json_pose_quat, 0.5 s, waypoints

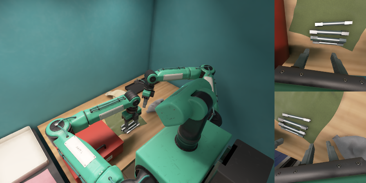R 474 -247 106, -3 20 -98, 49 -85 -19, 33. L 419 -75 83, 1 -1 -100, -8 -100 1, 60. Base. Camera -63 374 841, 56 -56 -61, -69 -72 3
{"right": {"position": [0.474, -0.247, 0.106], "rotation": [0.103, -0.961, -0.256, -0.010], "gripper": 0.033}, "left": {"position": [0.419, -0.075, 0.083], "rotation": [0.004, 0.999, -0.039, 0.004], "gripper": 0.060}, "base": [0.000, 0.000, 0.000]}

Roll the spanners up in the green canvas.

{"right": {"position": [0.439, -0.242, 0.102], "rotation": [0.125, -0.987, -0.103, -0.014], "gripper": 0.030}, "left": {"position": [0.419, -0.076, 0.082], "gripper": 0.061}}
